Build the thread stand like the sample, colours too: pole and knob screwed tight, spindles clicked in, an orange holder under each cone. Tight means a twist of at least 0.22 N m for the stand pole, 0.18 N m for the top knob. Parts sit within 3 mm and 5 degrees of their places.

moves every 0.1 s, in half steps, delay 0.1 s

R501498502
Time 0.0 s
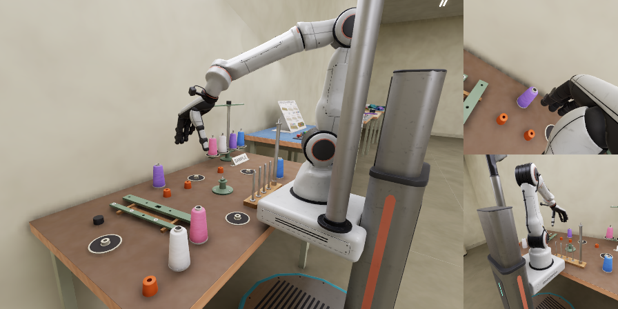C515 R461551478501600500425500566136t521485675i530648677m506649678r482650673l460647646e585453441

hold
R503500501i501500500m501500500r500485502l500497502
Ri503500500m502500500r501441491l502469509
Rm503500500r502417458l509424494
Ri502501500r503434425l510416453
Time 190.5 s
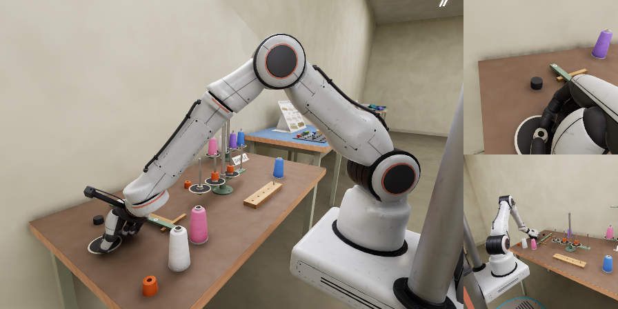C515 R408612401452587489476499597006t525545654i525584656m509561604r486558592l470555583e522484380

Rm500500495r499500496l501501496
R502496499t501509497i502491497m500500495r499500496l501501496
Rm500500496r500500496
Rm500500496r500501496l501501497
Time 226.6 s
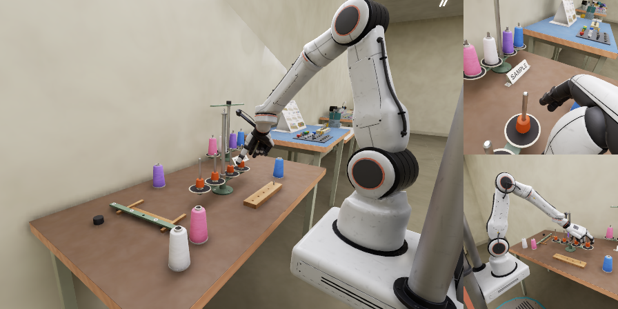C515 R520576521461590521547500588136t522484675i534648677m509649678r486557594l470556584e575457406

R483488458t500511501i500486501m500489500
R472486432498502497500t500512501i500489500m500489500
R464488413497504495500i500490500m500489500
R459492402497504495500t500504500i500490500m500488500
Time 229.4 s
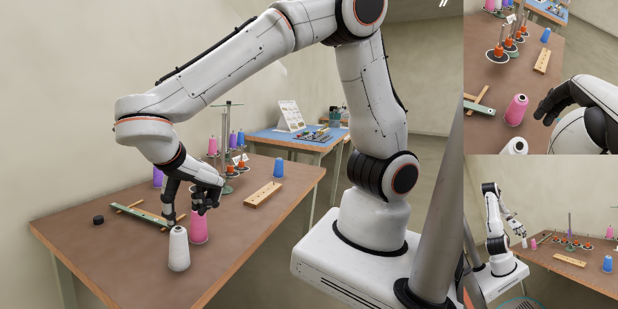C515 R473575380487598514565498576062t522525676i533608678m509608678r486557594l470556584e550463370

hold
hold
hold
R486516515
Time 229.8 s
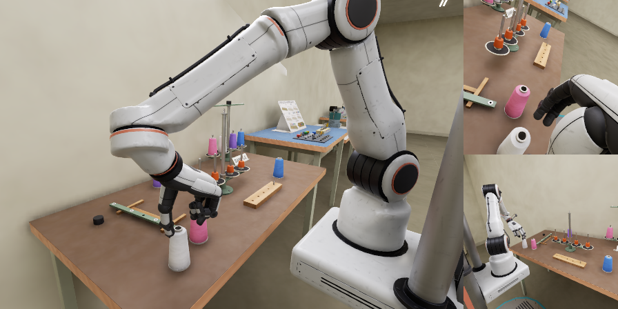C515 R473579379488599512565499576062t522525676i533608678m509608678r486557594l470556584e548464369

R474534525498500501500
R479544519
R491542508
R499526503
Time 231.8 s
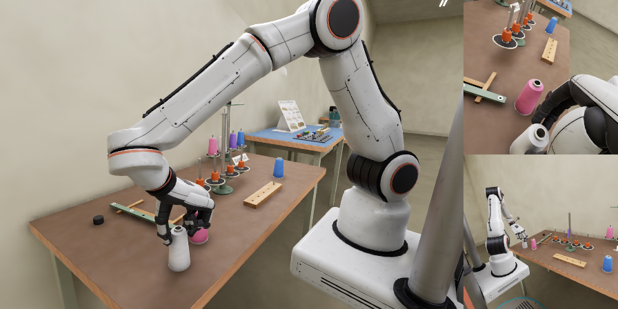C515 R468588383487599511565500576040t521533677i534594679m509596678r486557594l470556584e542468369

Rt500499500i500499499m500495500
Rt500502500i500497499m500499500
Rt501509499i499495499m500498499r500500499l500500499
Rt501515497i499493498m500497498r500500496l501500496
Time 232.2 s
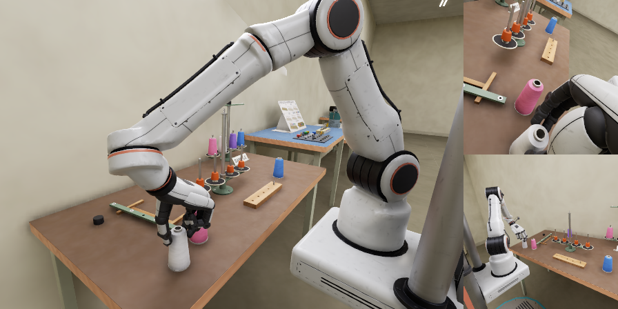C515 R468588383487599511565500576038t521532677i534592678m509592678r486557594l470556584e542468369

Rt501515497i499492498m500495498
Rt501515497i499491498m500493498r500500496l501501496
Ri499490498r500500496l501501496
Rt502515497r500501496
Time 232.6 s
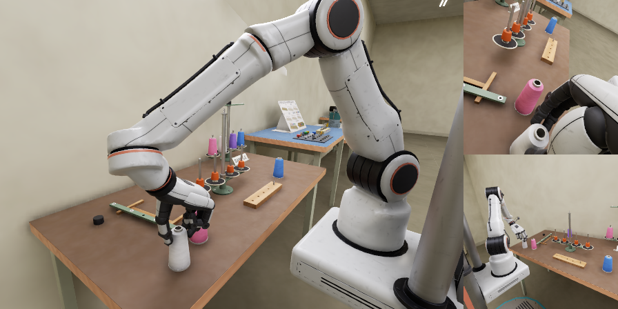C515 R468588383487599511565500576036t521535677i534592678m509592678r486557589l470556580e542468369

Rt502516497r500501496l500501497
R503496501r500501496l500501497
R501482502t502517496r500501496l500501497
R499462506500502500500m500493497r500501497l500501497
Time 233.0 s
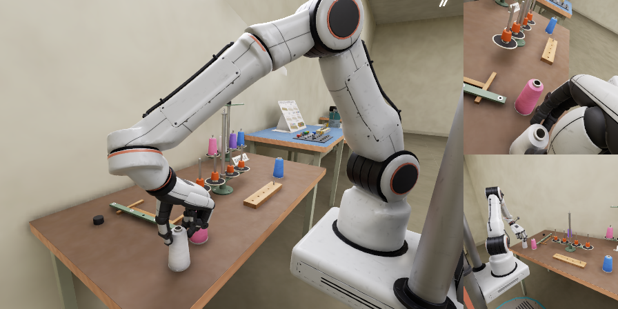C515 R468588383487599511565500576036t521534677i534591679m509592678r486557583l470558575e542468369

R495438518500506500500i498490497r500502498
R491420533500512500500
R490414548500518500500r499502498l500501499
R491416564500524500500
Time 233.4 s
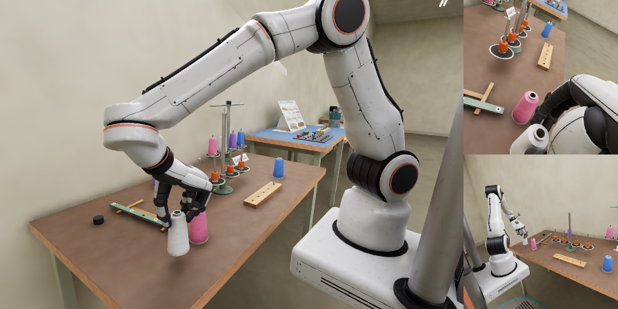C515 R467576386488599512569500573035t521534677i534591679m509592678r486559581l469559573e545465372

R495420577502526499500
R499426583502526499500
R504432587503524501500
R508436589503522501500
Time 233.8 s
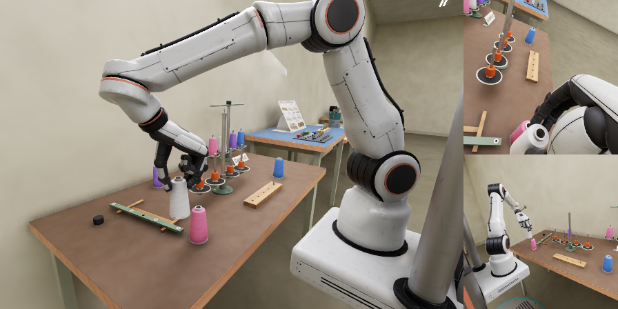C515 R466559402490599513581500559035t521534677i534591678m509592678r486560580l469560572e546464378

R512438591503522501500
R516442594502522499500
R516446594502522499500
R518450597503522501500
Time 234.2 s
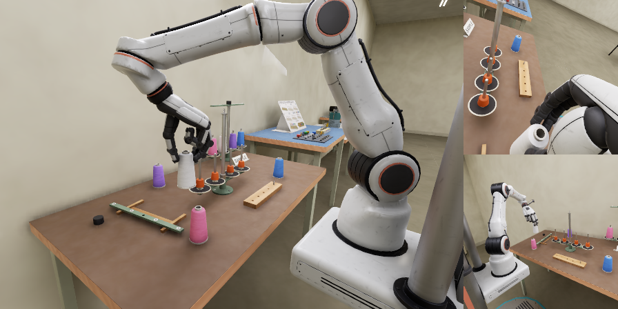C515 R468544424493599515590500543035t521534677i534591678m509592678r486560579l469560572e546464387

R521454597503520501500
R524458598503518501500
R526462598503518501500t503517497r500501500
R528464600503518501500
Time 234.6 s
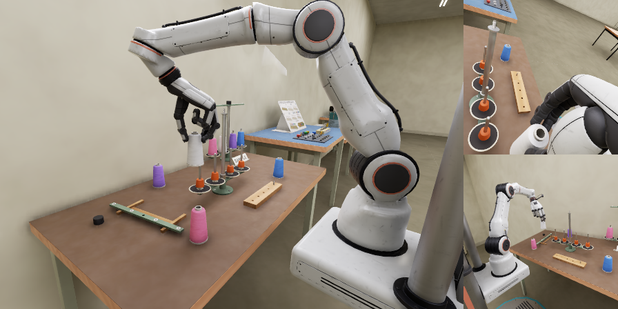C515 R472534446495599516596500529035t521534677i534591678m509592678r486560579l469560572e545466395

R529470602503518501500
R528476600502518499500
R529484602502516499500
R529494602503516501500
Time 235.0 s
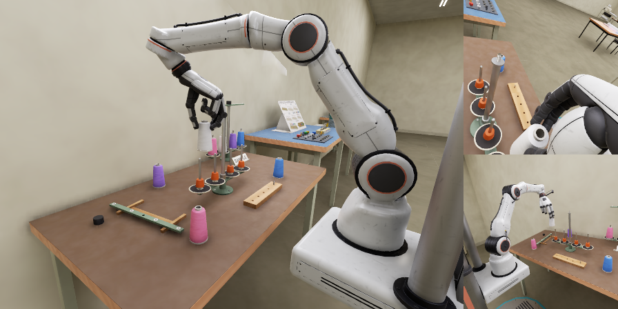C515 R477529465497599517599500517036t522534677i534591678m509592678r486561580l469560572e542470403

R528508597503514501500
R524522588503510501500
R516534559
R509536528501498502500
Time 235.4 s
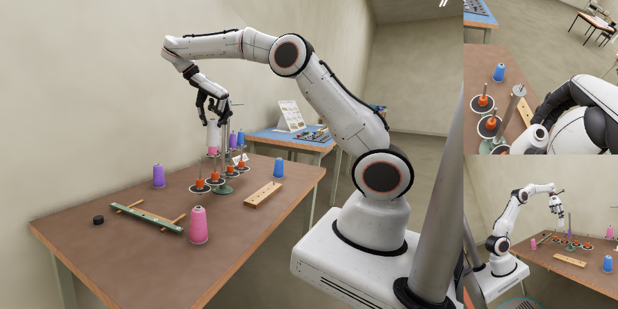C515 R483532489499599517600500506035t522534677i534591678m509592678r486561580l469560572e538478416

R503520508
hold
R501498497
R502498496503500501500
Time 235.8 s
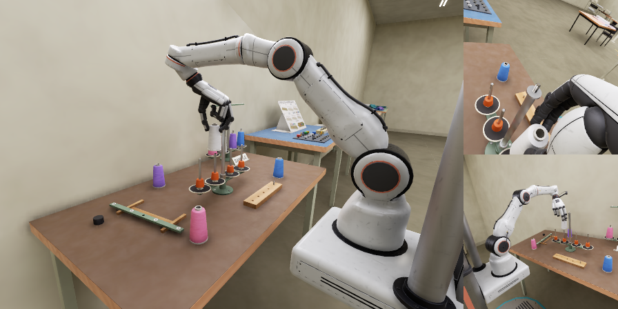C515 R484536491498599517600500507035t522534677i534591678m509592678r486561580l469560572e539478416

hold
hold
R507514495
R510532493
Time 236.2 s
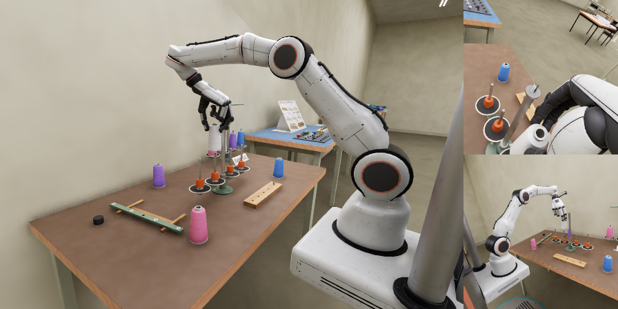C515 R484536490498598518600501507035t522534677i534591678m509592678r486561580l469560572e539477415

R509548496
R506556498
R502564499
R502566499
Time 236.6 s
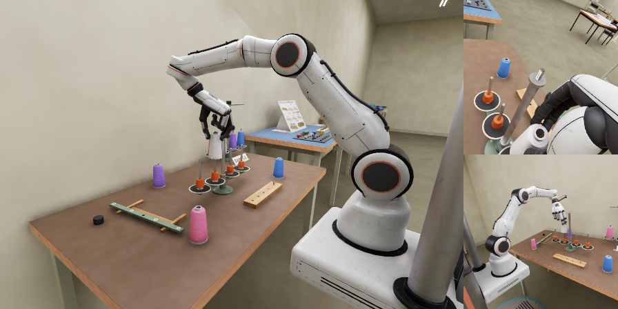C515 R485548490498598518600500507035t522534677i534591678m509592678r486561580l469560572e540476415

R503570498
R504568499
R503556501
R502540499
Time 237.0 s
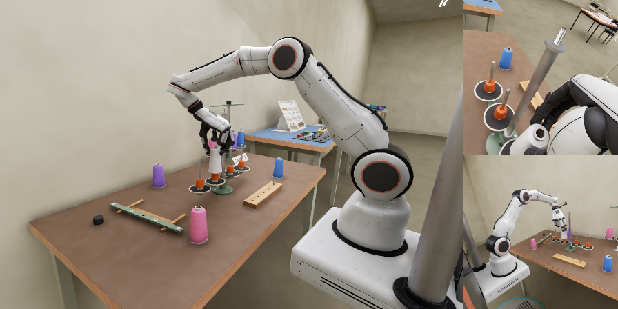C515 R485564490499598518600500507035t522534677i534591678m509592678r486561580l469560572e538479416

R502528499
R503522498
R503510501
R503502501
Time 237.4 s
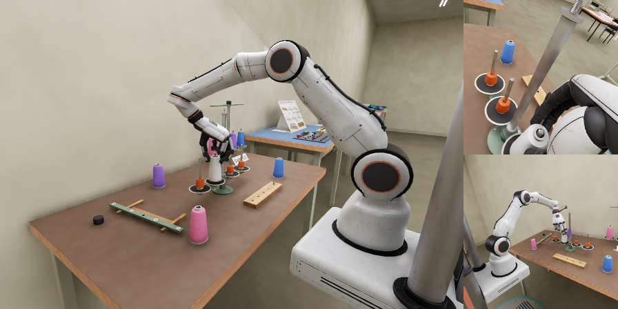C515 R485570490499598518600500507035t522534677i534591678m509592678r486561580l469560572e537479417

hold
hold
R502498499501500502500
R502500499
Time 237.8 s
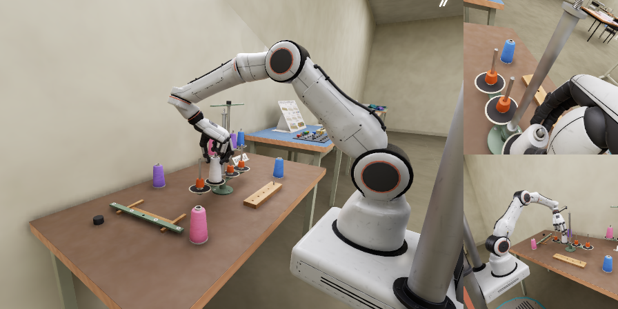C515 R485570490498598518600501507035t522534677i534591678m509592678r486561580l469560572e537479417

R502504499
R502504499
R502502499
hold
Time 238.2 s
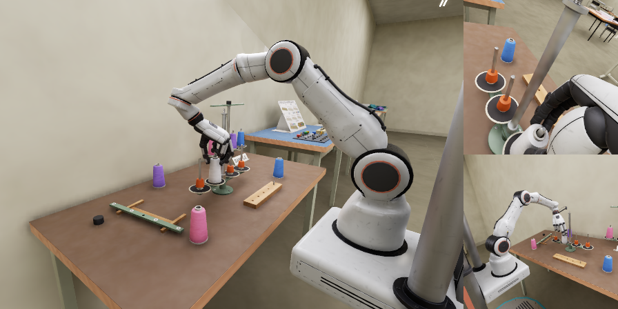C515 R485571490498598519600501507035t522534677i534591678m509592678r486561580l469560572e537479417

hold
Rt501509498i499495499m500497499
R503496501t500501500i500499500m500499500
Rt500499500i500501500m500501500
R503496501t500499500i500502500m500502500
R502486499t500499500i500502500m500502500
R502474499t500498500i500503500m500503500
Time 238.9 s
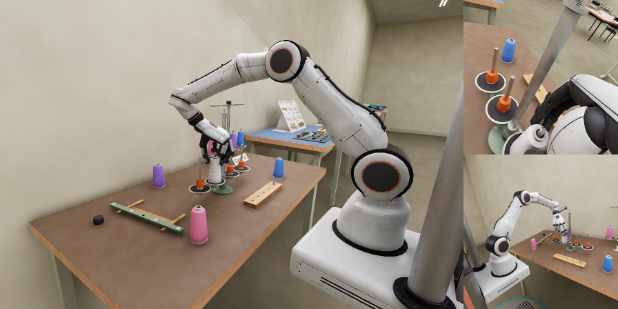C515 R485571490498598519600501507039t521532677i534593679m509593678r486561580l469560572e537479417

R503468498t500493500i500511500m500509500r500499502l501497503
R503468501t500490500i500514500m500513500r500497509l500498504
R503468501t500494499i499511499r500499507l501497508
R500468500500498500500t500499499r500499503l501499505
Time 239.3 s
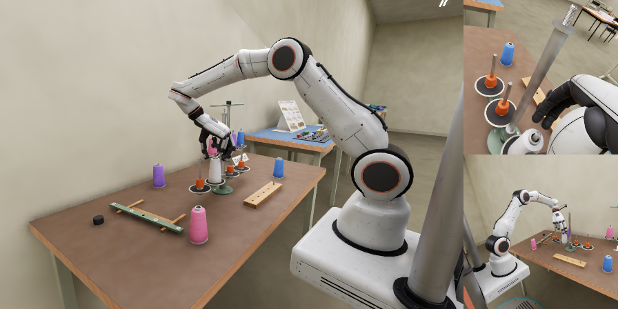C515 R485564490498598519600501507060t521524677i534606679m509605678r486558586l469557576e539478416

R496464498501490502500r500500503
R485460496503480501500t500501500l500500502
R465458492504470499500r500500503l500500502
R443460491504466499500r500500503l500500502
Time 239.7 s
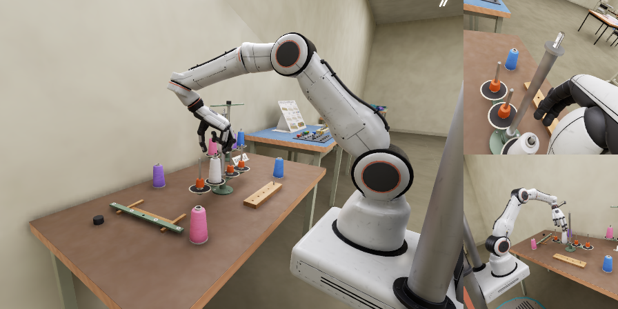C515 R482556489495598519598501518062t521525676i533609678m509608678r486558589l469556581e540475412

R425466493506464501500r500500503l501500502
R414478499507464503500l501500502
R407488506507464503500r500499502
R405498514505464504500l500499501
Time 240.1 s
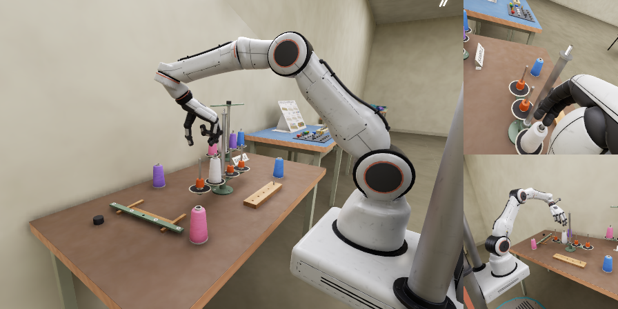C515 R467550488490597521591500541062t521525676i533608678m509608678r486558593l470556583e536477410

R404510523506462505500
R407520530506462505500
R414532537505462507500
R418544547506462508500l501500500
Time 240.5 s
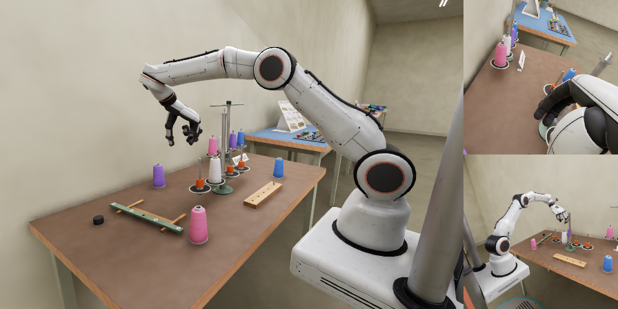C515 R443553493483597520574499567062t521525676i533608678m509608678r486557594l469555584e526489412

R427554553506462508500
R439562552506462508500
R453568552504464509500
R467568544504466509500
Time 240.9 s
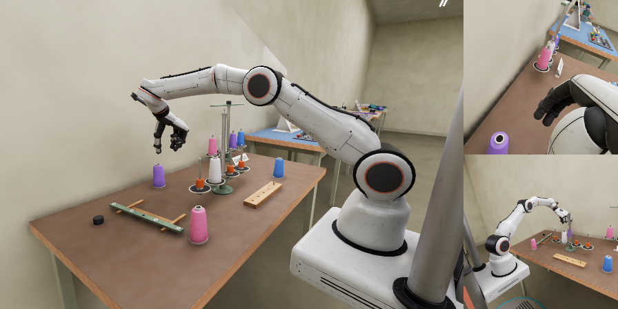C515 R427566504475596516552499585062t521525676i533608678m509608678r486557594l470555584e522497417

R483558531503472508500
R494540516503482508500
R500520507502492506500
hold
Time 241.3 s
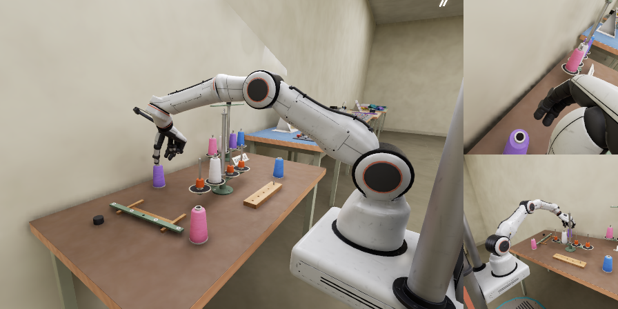C515 R422577509470595512536500593062t521525676i533608678m509608678r486557594l470555584e523497420

R504498499501500502500
R504500499
hold
hold
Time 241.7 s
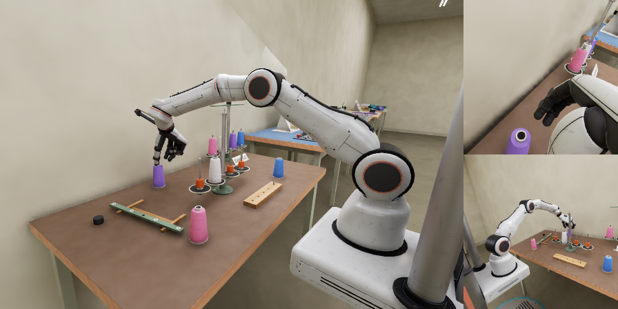C515 R422578509468594512535500594062t521525676i533608678m509608678r486557594l470555584e524496420

hold
R490506507
R477518513
R473534514
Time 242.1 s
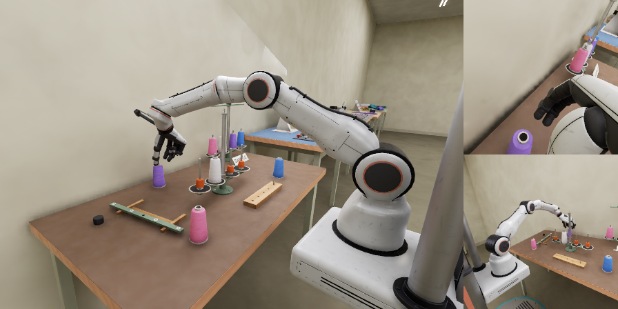C515 R421579510468594512536500593062t521525676i533608678m509608678r486557594l470555584e523498420

R476538511
R487536506
R497528502
R502512499
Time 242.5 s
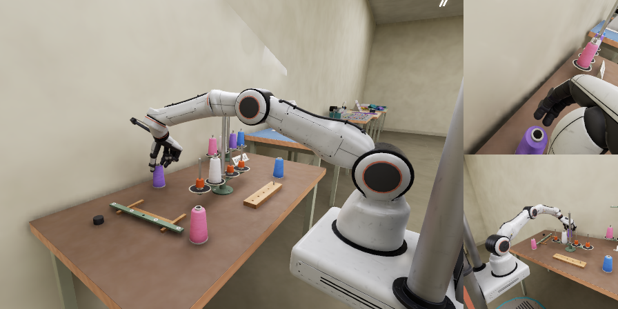C515 R416588512469594512536500593062t521525676i533608678m509608678r486557594l470555584e518509422

hold
hold
hold
Rt500503500i500498500m500497500
R502498499499500498500t500505500i500496500m500495500
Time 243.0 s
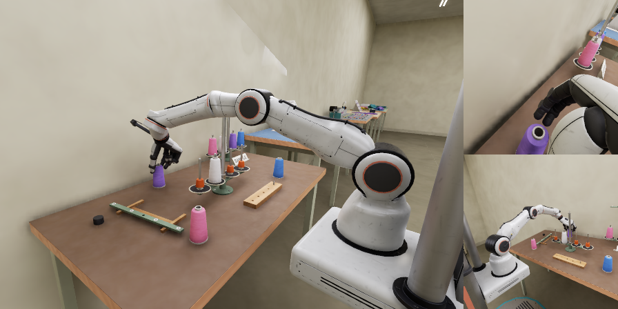C515 R416589512468594512536500593062t521525676i533608678m509608678r486557594l470555584e518509422

Ri500496500m500495500
Rt500504500i500496500m500495500
Rt500504500i500496500m500495500
Ri500496500m500495500
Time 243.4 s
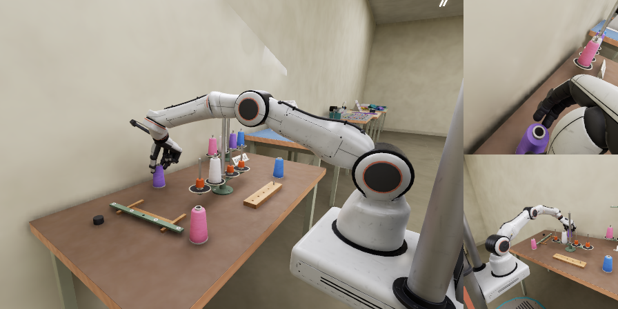C515 R416589512469594512536500593050t521530676i533603678m509601678r486557594l470555584e518510423

Rt500504500i500496500m500495500
R503498501t500504500i500496500m500495500
Rt500504500i500496500m500495500
Rt500499500i500496500m500499500
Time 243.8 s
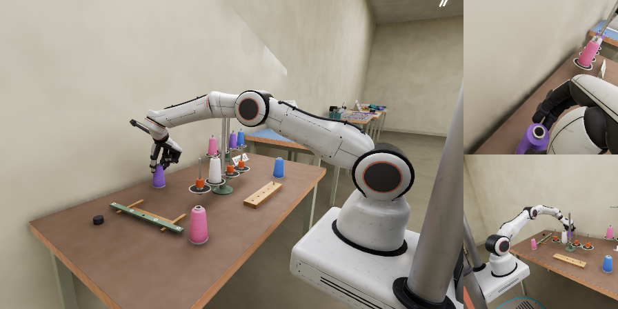C515 R416589512469594512535500593041t522534677i533598678m509595678r486557594l470555584e518510423

Ri500496500
Ri500496500
Ri500496500
Rt500502500i501500500m500499500
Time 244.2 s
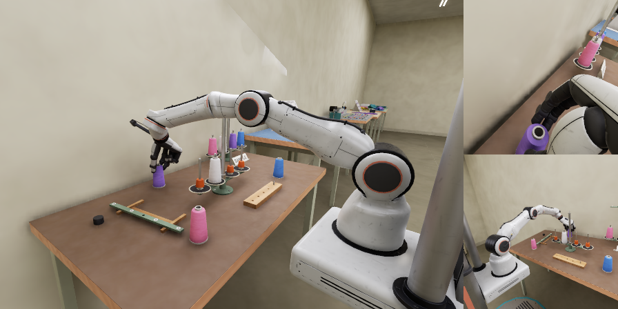C515 R416589512469594512536500593040t521533677i533594678m509594678r486557594l470555584e518510423

Rt500508499i500499500m499496499r500500498l500501499
Rt501514498i499496499m499494498r500500496l501500496
Rt501516497i499493498m500493497r500500496l501501496
Rt501514497r500500496l501501496
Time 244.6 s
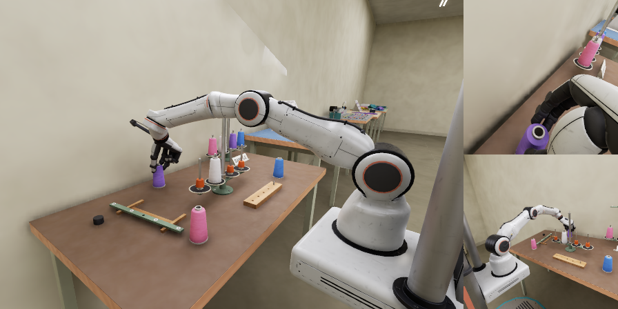C515 R416589512469594512536500593037t522535677i534593678m509593678r486557592l470556583e518510423

R503494501t501515497i499491498m500491498r500500496l501501496
R503480501r500500496
R506462501r500501496l500501497
R512436504499498503500r500501496l500501497
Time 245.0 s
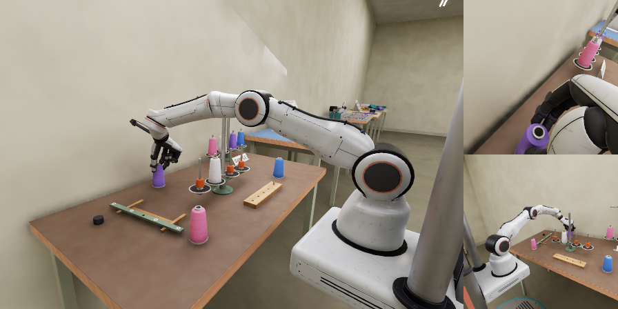C515 R416588512469594512536500593035t522535677i534592678m509592678r486557586l471557578e518510423

R522420511498494501500
R540410519500490500500t501516496r499501497l500501497
R554414526500488500500
R566420532500486500500r499502498
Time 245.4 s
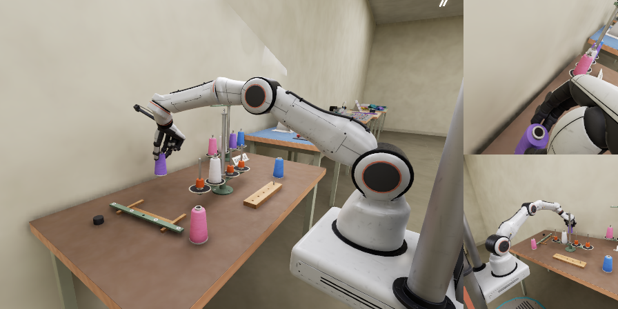C515 R421572515468594511532500595035t522535677i534592678m509592678r486558582l470558574e524499422

R577428537500484500500
R582436538500484500500
R585442536500484500500r500502499l500501499
R587446535499484498500
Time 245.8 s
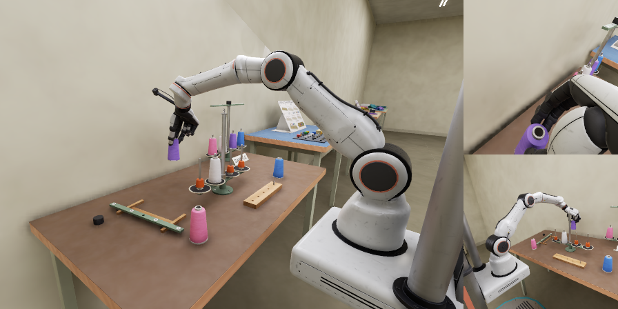C515 R436557522467594507520500598035t522535677i534592678m509592678r486559580l469559573e537483423

R590448532499482498500
R593450529500482500500
R594450523500482500500
R595450515500482500500
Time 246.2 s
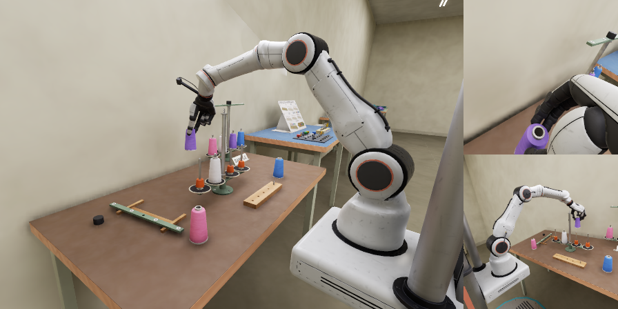C515 R458544530467594501505500600035t522535677i534592678m509592678r486561580l469560572e555470421

R597452506500482500500
R598454494500482500500
R596458480500482500500
R591466466499482498500
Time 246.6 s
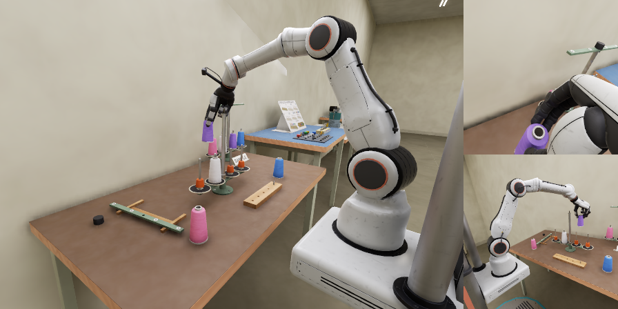C515 R476535531466594498492500600035t522535677i534592678m509592678r486561580l469560572e566463416

R588474454499484498500
R582492443499486498500
R572512443497486499500
R546530461
